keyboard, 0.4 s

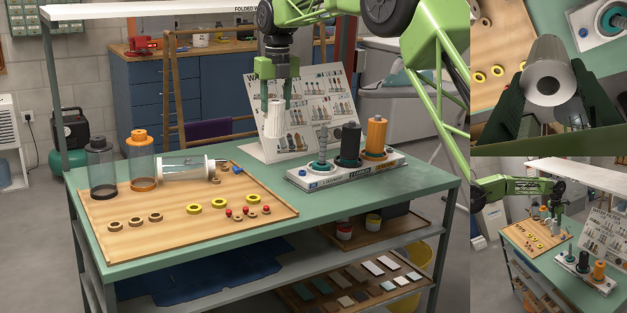R 107 360 1225, 0 100 0, 94 0 35, 53. Base. Camera 592, 0 38 93, 100 0 0

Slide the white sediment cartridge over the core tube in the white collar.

> d89 r25 w30 e6 x10
